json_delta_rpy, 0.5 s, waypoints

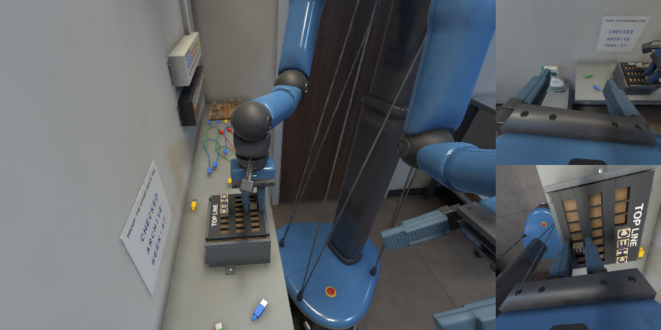R 438 117 112, 0 0 -100, 93 -36 0, 25. L 402 455 292, 84 -33 -42, -43 -89 -16, 94. Base. Camera 620 515 552, -32 -74 -59, -91 42 -3

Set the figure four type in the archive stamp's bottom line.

{"right": {"position": {"x": -11.8, "y": -30.1, "z": 25.2}, "rotation": {"roll": 0.3, "pitch": -0.1, "yaw": 1.8}, "grip": 0.19}, "left": {"position": {"x": -0.2, "y": -0.2, "z": 0.2}}, "base": {"forward": 0.0, "left": -0.1, "turn_left": 0.0}}
